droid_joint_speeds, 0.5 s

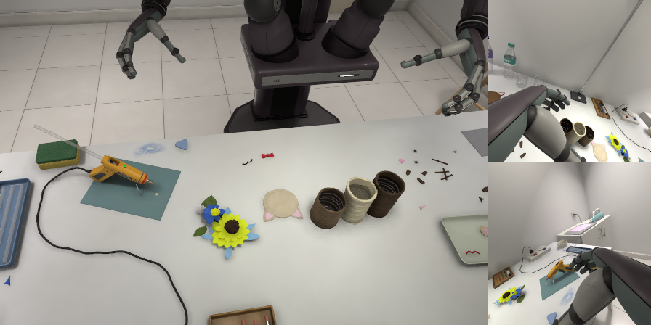R joints 37 -21 -28 128 77 30 -55, 347 -525 184, 75 29 -60, 41 -91 7, 114, tips 15 -24 137, 21 109 141, 4 109 141, -13 110 136, -28 111 118. L joints -34 9 -21 108 44 16 7, 607 37 279, 18 -84 -51, -96 -25 8, 114, tips 15 24 137, 21 -109 141, 4 -109 141, -13 -110 136, -28 -111 118. Torso joints 360. Camera 1128 -465 722, -62 15 -77, 17 98 5

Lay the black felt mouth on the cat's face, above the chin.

[0.00, 0.00, 0.00, 0.00, 0.00, 0.00, 0.00, 0.28, 0.000, 0.000, 0.000, -0.012, 0.000, 0.000, 0.005, -0.147, -0.117, 0.008, -0.158, -0.122, 0.009, -0.164, -0.090, 0.00, 0.00, 0.00, 0.00, 0.00, 0.00, 0.00, 0.00, 0.000, 0.000, 0.000, 0.000, 0.000, 0.000, 0.000, 0.000, 0.000, 0.000, 0.000, 0.000, 0.000, 0.000, 0.000, 0.000]
